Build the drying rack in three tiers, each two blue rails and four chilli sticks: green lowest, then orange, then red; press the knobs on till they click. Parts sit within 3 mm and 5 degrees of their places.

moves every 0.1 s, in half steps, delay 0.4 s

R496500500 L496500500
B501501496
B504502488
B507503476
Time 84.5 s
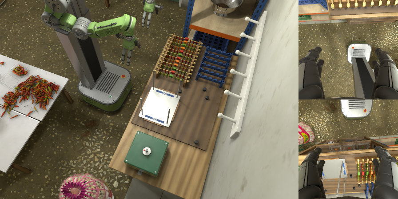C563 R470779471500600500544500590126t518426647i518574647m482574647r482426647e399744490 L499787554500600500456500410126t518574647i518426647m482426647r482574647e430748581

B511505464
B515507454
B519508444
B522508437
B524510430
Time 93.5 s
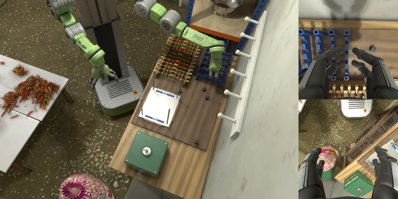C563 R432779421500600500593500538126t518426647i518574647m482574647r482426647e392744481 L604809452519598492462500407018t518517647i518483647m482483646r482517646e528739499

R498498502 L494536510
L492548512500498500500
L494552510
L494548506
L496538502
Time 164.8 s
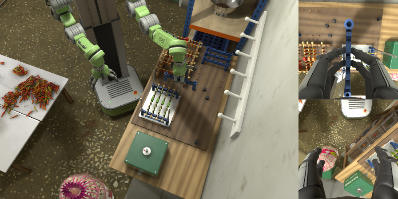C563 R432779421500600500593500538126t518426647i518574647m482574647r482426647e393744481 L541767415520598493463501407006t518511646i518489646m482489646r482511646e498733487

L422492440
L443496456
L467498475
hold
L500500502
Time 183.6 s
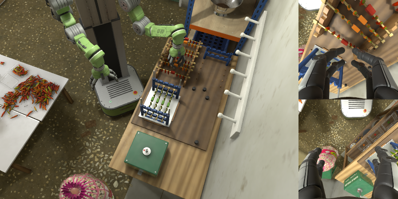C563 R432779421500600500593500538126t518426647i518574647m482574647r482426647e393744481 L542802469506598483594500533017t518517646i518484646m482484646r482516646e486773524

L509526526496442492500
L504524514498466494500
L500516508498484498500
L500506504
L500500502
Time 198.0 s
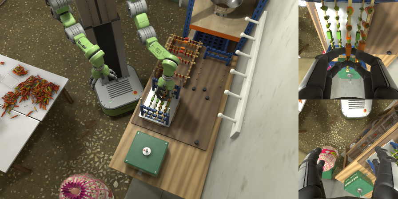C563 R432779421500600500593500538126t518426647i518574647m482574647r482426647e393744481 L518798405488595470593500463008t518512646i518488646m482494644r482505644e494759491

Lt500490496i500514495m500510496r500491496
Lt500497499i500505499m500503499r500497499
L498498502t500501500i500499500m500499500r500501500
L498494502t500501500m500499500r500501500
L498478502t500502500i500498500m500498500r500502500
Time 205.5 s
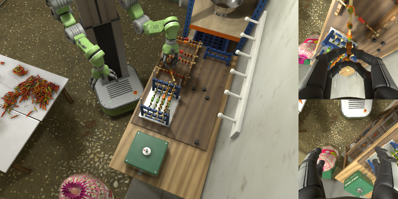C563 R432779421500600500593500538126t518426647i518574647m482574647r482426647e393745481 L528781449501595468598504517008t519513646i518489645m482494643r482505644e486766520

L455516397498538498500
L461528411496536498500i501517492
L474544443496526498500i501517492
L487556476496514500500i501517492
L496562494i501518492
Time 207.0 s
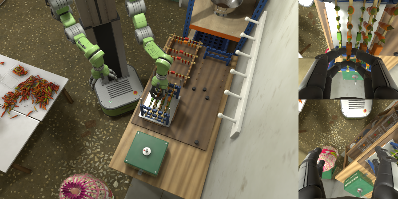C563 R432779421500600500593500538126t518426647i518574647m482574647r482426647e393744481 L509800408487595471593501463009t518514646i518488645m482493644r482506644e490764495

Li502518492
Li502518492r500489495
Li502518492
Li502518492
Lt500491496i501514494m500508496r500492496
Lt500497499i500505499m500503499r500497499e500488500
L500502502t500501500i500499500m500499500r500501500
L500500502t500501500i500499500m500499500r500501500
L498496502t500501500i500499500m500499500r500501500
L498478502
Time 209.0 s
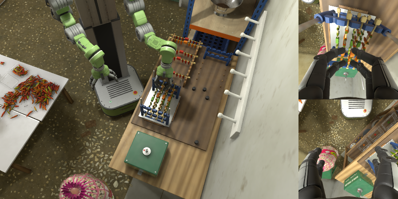C563 R432779421500600500593500538126t518426647i518574647m482574647r482426647e393744481 L519789422493594468598501481014t518516646i518485646m482486645r482514646e491764503

L551514618502460498500
L547520617502460500500e468508555
L543526615502460500500
L541530615502460500500
L541534615504460500500
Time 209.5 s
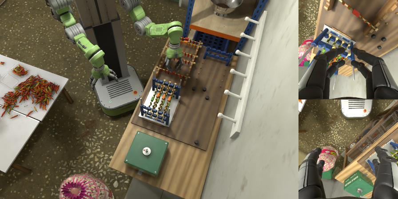C563 R432779421500600500593500538126t518426647i518574647m482574647r482426647e393744481 L536786451505594467598501518016t518516646i518484647m482484647r482516646e488768520

L543534615504458498500
L541536615502458498500
L541536615502460498500
L541538615502460500500
L541538615502460500500
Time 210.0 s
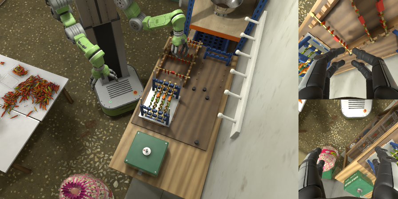C563 R432779421500600500593500538126t518426647i518574647m482574647r482426647e393744481 L549793483516594471585501553016t518516646i518484647m482484647r482516646e479771532

L539538613502460498500
L537536603502462498500
L531534589502466498500
L520532561502478498500
L509526532502488500500
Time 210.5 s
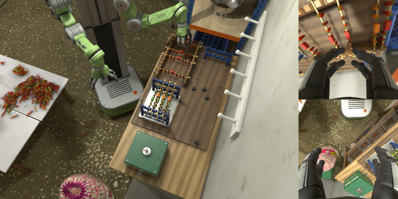C563 R432779421500600500593500538126t518426647i518574647m482574647r482426647e393744481 L561803513525595480559501580016t518516646i518484647m482484647r482516646e475774535

L504514512
hold
hold
hold
L496518502
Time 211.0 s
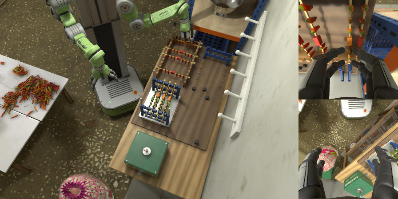C563 R432779421500600500593500538126t518426647i518574647m482574647r482426647e393744481 L569812533530595487538501592016t518516646i518484647m482484647r482516646e476775535

L494536502
L494538502
L496534500
L498520500
hold
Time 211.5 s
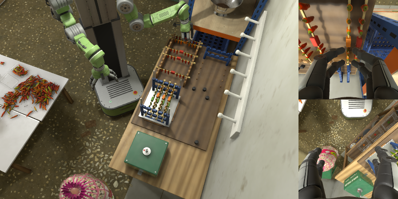C563 R432779421500600500593500538126t518426647i518574647m482574647r482426647e393744481 L569814533530595488537500593016t518516646i518484647m482484647r482516646e476775535

Lt500502501
Lt500502502
Lt500500501i500503500m500503500r500498500
Lt500497501i500505500m500505500r500495500
Lt500501500
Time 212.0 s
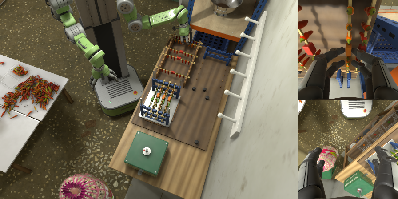C563 R432779421500600500593500538126t518426647i518574647m482574647r482426647e393744481 L568821533530595488537500593014t518515645i518484647m482484647r482516646e474776535

Lt500498499i500503499m500503499r500498499
Lt500493497i500511495m500509496r500492496
Lt500488495i500517492m500515492r500486493
L498496502t500487494i500519491m500515492r500485493
L498482502t500486494m500513494
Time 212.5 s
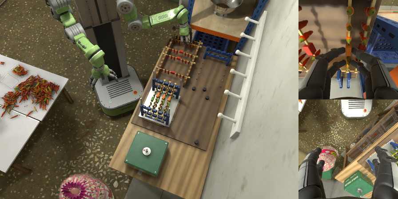C563 R432779421500600500593500538126t518426647i518574647m482574647r482426647e393744481 L568821533530595488537500593011t518514647i518486647m482488647r482512646e474776535

L498470502r500489495
L498466502m500512495
L498468500
L500480502
hold
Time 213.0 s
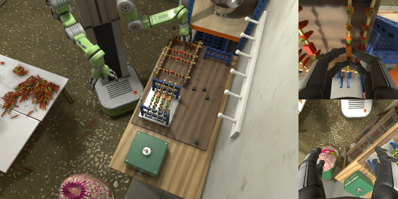C563 R432779421500600500593500538126t518426647i518574647m482574647r482426647e393744481 L568820533530595488537500593009t518513646i518488646m482495643r482506643e474776535

hold
L498498500
hold
hold
L494476494500508500500
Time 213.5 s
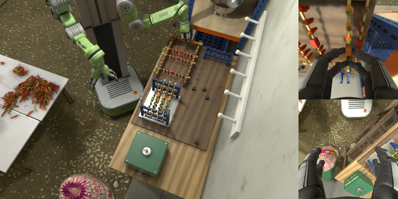C563 R432779421500600500593500538126t518426647i518574647m482574647r482426647e393744481 L568814533530595488537500593008t518512646i518488646m482495644r482506643e475775535

L489452482500516500500
L477442453500526500500
L466440425500534500500
L459444409500540500500
L455452401500542500500
L453458397500542500500
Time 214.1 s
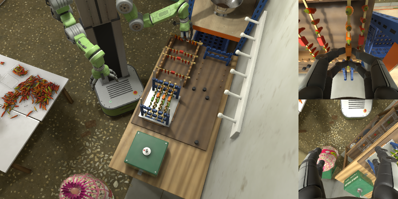C563 R432779421500600500593500538126t518426647i518574647m482574647r482426647e393744481 L567809531529595486543500590008t518512646i518488646m482495644r482506643e476775535

L453462397498540502500
L455466397498540502500
L455468395498542502500
L455468395498542500500
L453468393498542500500
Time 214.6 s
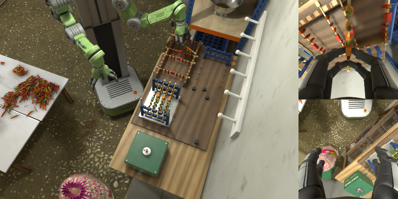C563 R432779421500600500593500538126t518426647i518574647m482574647r482426647e393744481 L555794504523595477574499567008t518512646i518488646m482495644r482506643e475772535

L451470392498542502500
L453472395498542502500
L451474394498542500500
L449476394498540500500
L445480394498540502500
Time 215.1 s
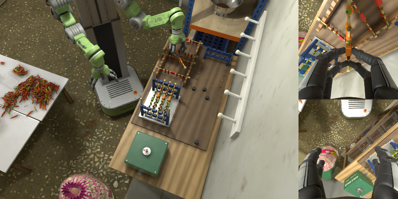C563 R432779421500600500593500538126t518426647i518574647m482574647r482426647e393744481 L542786474512595470594499534008t518512646i518488646m482495644r482506643e480768530

L441484394498542500500
L437490396498542500500
L433498402498540500500
L429506406500538500500
L427514410498532500500
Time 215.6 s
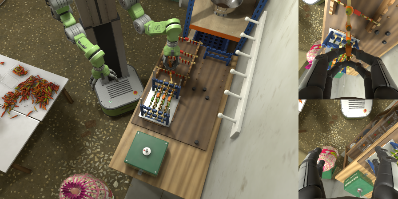C563 R432779421500600500593500538126t518426647i518574647m482574647r482426647e393744481 L528780445499595468600500496008t518512646i518488646m482495644r482506643e488763518

L426524420498520502500
L434536434
L457546461498500500500
L480554485
L494560498
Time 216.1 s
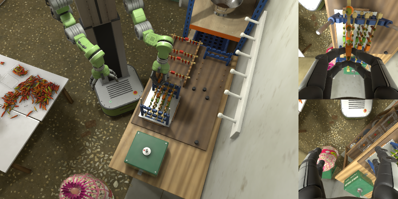C563 R432779421500600500593500538126t518426647i518574647m482574647r482426647e393744481 L509782419489595471593500464008t518512646i518488646m482495644r482506643e489759501

L500556502
L502544502
L500526502
L500512502
hold
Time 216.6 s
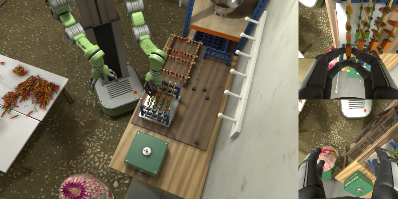C563 R432779421500600500593500538126t518426647i518574647m482574647r482426647e393744481 L501796412488595471593500462008t518512646i518488646m482495644r482506643e485763498

hold
hold
L500500502t500490496i500514494m500509496r500491496
L500498502t500497499i500505499m500503499r500497499
Lt500501500i500499500m500499500r500501500
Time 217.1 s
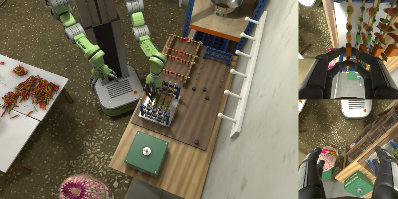C563 R432779421500600500593500538126t518426647i518574647m482574647r482426647e393744481 L501801412488595470593500463008t518512646i518488646m482495644r482506643e485766500

L500492500t500501500i500499500m500499500r500501500
L500472502500502500500t500502500i500498500m500498500r500502500
L502448504502506500500m500498500r500502500
L518434517504516498500
L539432533508526496500i500498500m500494501r500504501
L564444556510532494500t500501500m500493502r500506502
L582460570512536492500m500494502r500506502
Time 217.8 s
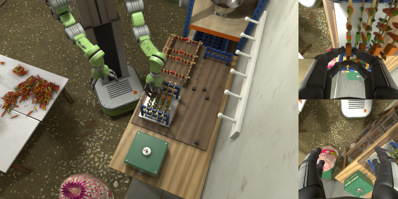C563 R432779421500600500593500538126t518426647i518574647m482574647r482426647e393744481 L501799412488595470593500462013t518515646i518486647m482493644r482508644e485765499

L592476577512538492500m500496501
L594486579510540492500t500501500m500497501r500503501
L594496581510540490500
L594502581510538488500
L596508579510538486500
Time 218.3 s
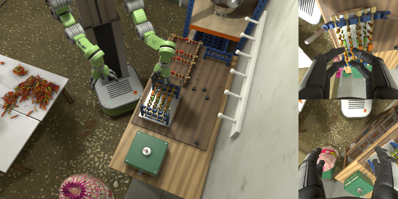C563 R432779421500600500593500538126t518426647i518574647m482574647r482426647e393744481 L514784423486597480581500441016t518516646i518484647m482486646r482514645e492755498

L594512577508540486500
L594516575508540486500
L594520575506538486500
L596522573504538486500
L594526573504538486500
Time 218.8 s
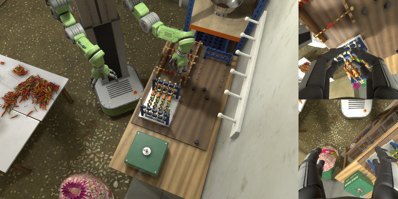C563 R432779421500600500593500538126t518426647i518574647m482574647r482426647e393744481 L541783444490599493554500416018t518517646i518483647m482483647r482517646e500745504

L594528571504538484500
L594530569502538484500
L594532569500538484500
L594534569500538484500
L594534569498538484500
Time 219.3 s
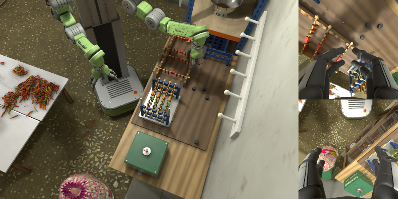C563 R432779421500600500593500538126t518426647i518574647m482574647r482426647e393744481 L567789464500600500520500402018t518517646i518483647m482483647r482517646e508744509

L594534569496538484500
L594534569496536486500
L592534567496532488500
L586532561496518490500
L574530552498506494500
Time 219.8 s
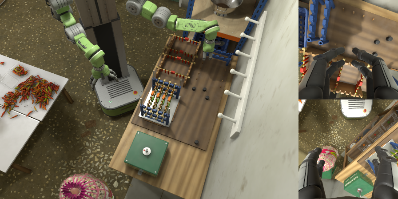C563 R432779421500600500593500538126t518426647i518574647m482574647r482426647e393744481 L594798482512599498484500401018t518517646i518483647m482483647r482517646e517747515

L547528533
L522524517
L504512504
L498500500
hold
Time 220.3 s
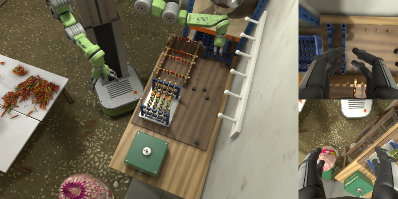C563 R432779421500600500593500538126t518426647i518574647m482574647r482426647e393744481 L619808499518598493463500407018t518517646i518483647m482483647r482517646e532743521

hold
L498516502
L498534502
L498544502
L498546500
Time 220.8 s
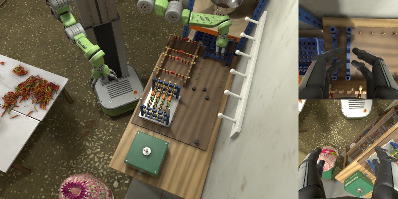C563 R432779421500600500593500538126t518426647i518574647m482574647r482426647e393744481 L622811500519598493463500407018t518517646i518483647m482483647r482517646e534742522

L496542500
L496530502
L496516502
hold
hold
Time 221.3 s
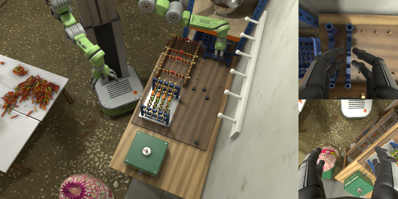C563 R432779421500600500593500538126t518426647i518574647m482574647r482426647e393744481 L622821501519598493463500407018t518517646i518483647m482483647r482517646e536744522

hold
hold
hold
L496496500
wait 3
Lt500496500i500505500m500505500r500496500
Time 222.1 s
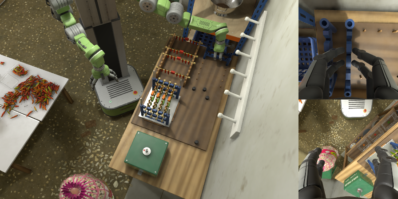C563 R432779421500600500593500538126t518426647i518574647m482574647r482426647e393744481 L622825501520598492463500407018t518517646i518483647m482483647r482517646e536744521

hold
Lt500496500i500505500m500505500r500495500
Lt500496500i500506500m500506500r500495500
Lt500499500i500502499m500502499r500499500
Lt500493497i500512495m500511495r500489495
Lt500487493i500521489m500521489r500480490
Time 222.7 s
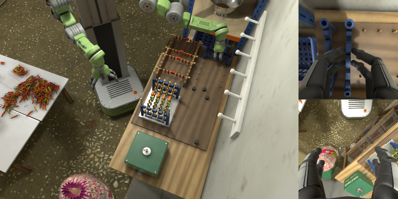C563 R432779421500600500593500538126t518426647i518574647m482574647r482426647e393744481 L622825500519598492463500407011t518514646i518487647m482487647r482514646e536744521

Lt500482491i500526486m500526486r500474486
L498482502t500483492m500525487r500476487
L496456502t500484492
L486428490i500524487
L469410471
L449406452
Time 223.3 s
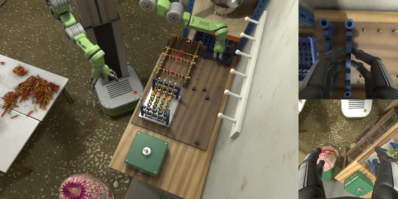C563 R432779421500600500593500538126t518426647i518574647m482574647r482426647e393744481 L622825500519598492463500407006t518512646i518489646m482489646r482512646e536744521

L434414436
L424428424
L418438418
L416444415
L416450415
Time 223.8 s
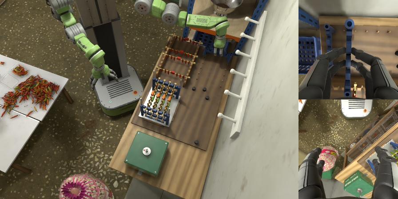C563 R432779421500600500593500538126t518426647i518574647m482574647r482426647e393744481 L616807495520598492463500407006t518512646i518489646m482489646r482511646e528745520

L414454415
L412456415
L411456413
L411456411
L411458413
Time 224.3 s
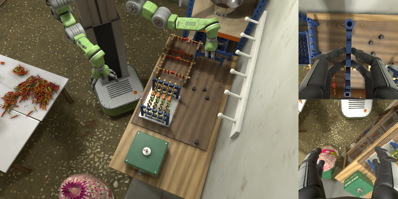C563 R432779421500600500593500538126t518426647i518574647m482574647r482426647e393744481 L595790473520598492463501407006t518512646i518489646m482489646r482511646e515746513

L411460413
L411464413
L410466415
L410468415
L411468413
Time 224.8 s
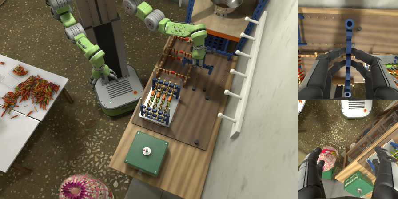C563 R432779421500600500593500538126t518426647i518574647m482574647r482426647e393744481 L571779450520598493463501407006t518512646i518489646m482489646r482511646e505743505

L409472413
L410474415
L410476415
L409478413
L411482413
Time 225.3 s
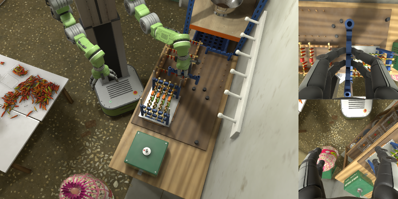C563 R432779421500600500593500538126t518426647i518574647m482574647r482426647e393744481 L547770426520598493463501407006t518512646i518489646m482489646r482511646e498737493

L412484417
L424488430
L444494448
L467498469
hold
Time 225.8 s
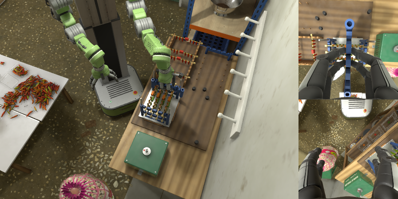C563 R432779421500600500593500538126t518426647i518574647m482574647r482426647e393744481 L522765402520598493463501407006t518512646i518489646m482489646r482511646e490729476

hold
hold
hold
hold
hold
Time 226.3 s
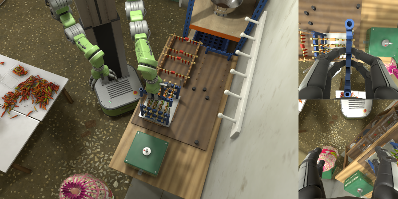C563 R432779421500600500593500538126t518426647i518574647m482574647r482426647e393744481 L509764389520598493463501407006t518512646i518489646m482489646r482511646e484724467

L500500502
L502500504
hold
L500498504
hold
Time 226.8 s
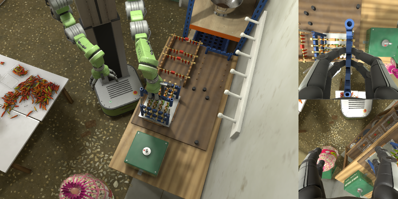C563 R432779421500600500593500538126t518426647i518574647m482574647r482426647e393744481 L509763389520598493463500407006t518512646i518489646m482489646r482511646e484724467

L498498502
L494502492
L491506482
L492506484
L494510492500500500500
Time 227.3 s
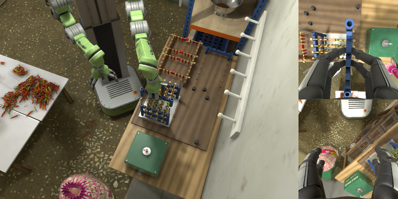C563 R432779421500600500593500538126t518426647i518574647m482574647r482426647e393744481 L509764390520598493463500407006t518512646i518489646m482489646r482511646e485724468

L498512498
L500510502
hold
hold
hold
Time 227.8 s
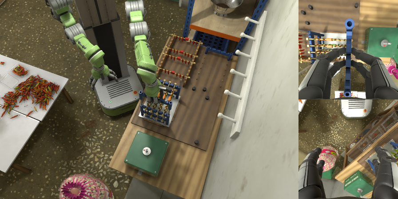C563 R432779421500600500593500538126t518426647i518574647m482574647r482426647e393744481 L508766386520598493463501407006t518512646i518489646m482489646r482511646e484723465

hold
L498524502
L498550504
L500564504
L500564504
L500550504
